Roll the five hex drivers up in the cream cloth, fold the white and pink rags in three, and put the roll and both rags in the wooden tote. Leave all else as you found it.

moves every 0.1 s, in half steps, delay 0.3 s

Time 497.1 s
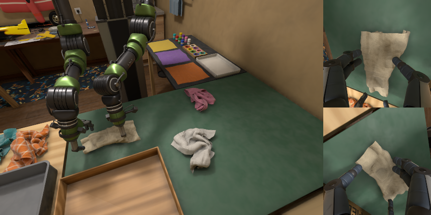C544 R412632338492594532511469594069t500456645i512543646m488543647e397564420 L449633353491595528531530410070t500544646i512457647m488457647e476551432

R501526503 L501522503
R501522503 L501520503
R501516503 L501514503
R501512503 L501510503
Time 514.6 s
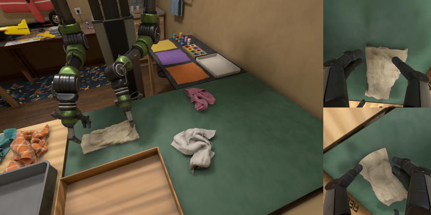C544 R404634345500600500506500600067t500457646i512542646m488542647e383568446 L455635367499600500539500408068t500543646i512458647m488458647e481566462

R539500516 L540498514 B500484500
R539500516 L541500516 B500484500
R541500516 L541498516 B500483500
R543498517 L541498516 B500483500
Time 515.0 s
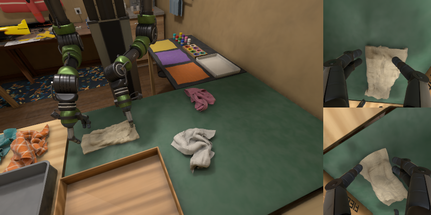C544 R403634345500600500506500600067t500457646i512542646m488542647e377568444 L454635366499600500539500408068t500543646i512458647m488458647e477567463

R543498515 L541498516 B500483500
R542498515 L541500516 B500484500
R542498515 L542500515 B499484500
R539498516 L542500515 B499484500
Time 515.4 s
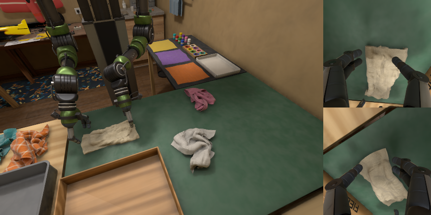C544 R403634345500600500506500600067t500457646i512542646m488542647e371568442 L454635366499600500539500408068t500543646i512458647m488458647e472567465

R537498515 L539498516 B500484500
R535498514 L535498514 B500486500
R534500512 L534498512 B500487500
R532500511 L531500513 B500488500
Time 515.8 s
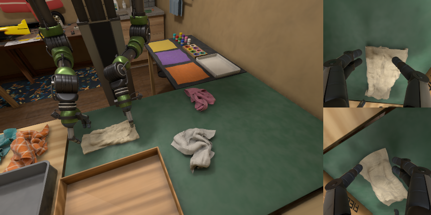C544 R404634345500600500505500600067t500457646i512542646m488542647e364568439 L455635367499600500539500408068t500543646i512458647m488458647e467568466

R530498512 L530500512 B500488500
R526498511 L526498511 B500490500
R522498510 L522498510 B500492501
R518500508 L518498508 B500493500
